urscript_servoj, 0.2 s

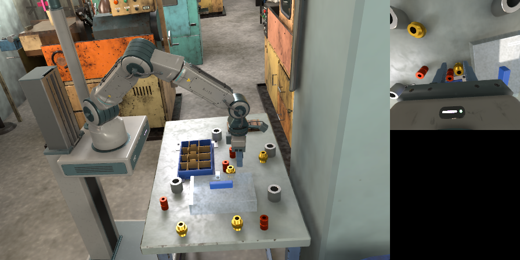R joints 37 46 34 94 -32 50 15, 599 -129 74, 0 0 -100, -8 -100 0, 40. Torso joints 566. Base. Camera 598 -1079 796, -14 84 -52, 99 9 -11
servoj([0.6372, 0.8067, 0.5929, 1.6334, -0.5559, 0.8774, 0.2533])
rq_move(162)
set_torso([0.566])
set_base([0.000, 0.000, 0.0000])

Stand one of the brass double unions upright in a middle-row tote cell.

servoj([0.6421, 0.7642, 0.5618, 1.6987, -0.5242, 0.8354, 0.3612])
set_base([0.000, 0.000, 0.0002])
